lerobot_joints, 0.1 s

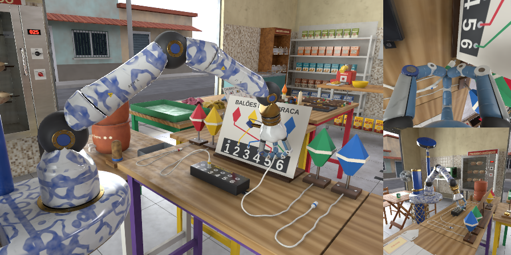R joints 23 48 -7 71 23 42 -9, 673 -254 923, 39 1 -92, 78 -53 33, 5, tips 0 -11 132, 8 5 130, -9 5 132. Torso joints 522. Base. Camera -177 -659 1278, 69 67 -27, 70 -72 1
{"j1.pos": 22.6, "j2.pos": 48.2, "j3.pos": -6.6, "j4.pos": 71.2, "j5.pos": 22.9, "j6.pos": 42.1, "j7.pos": -8.8, "grip.pos": 3, "thumb_x.pos": 0.0, "thumb_y.pos": -11.3, "thumb_z.pos": 132.1, "index_x.pos": 7.8, "index_y.pos": 4.7, "index_z.pos": 130.5, "middle_x.pos": -9.3, "middle_y.pos": 5.5, "middle_z.pos": 132.0, "t1.pos": 522.3, "forward.pos": 0.0, "left.pos": 0.0, "turn_left.pos": 0.0}

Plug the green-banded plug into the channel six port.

{"j1.pos": 19.1, "j2.pos": 47.0, "j3.pos": -8.9, "j4.pos": 68.4, "j5.pos": 15.2, "j6.pos": 48.5, "j7.pos": -13.2, "grip.pos": 0, "thumb_x.pos": 0.0, "thumb_y.pos": -8.0, "thumb_z.pos": 129.9, "index_x.pos": 5.4, "index_y.pos": 3.2, "index_z.pos": 129.1, "middle_x.pos": -4.5, "middle_y.pos": 2.3, "middle_z.pos": 128.8, "t1.pos": 522.3, "forward.pos": 0.0, "left.pos": 0.0, "turn_left.pos": 0.0}
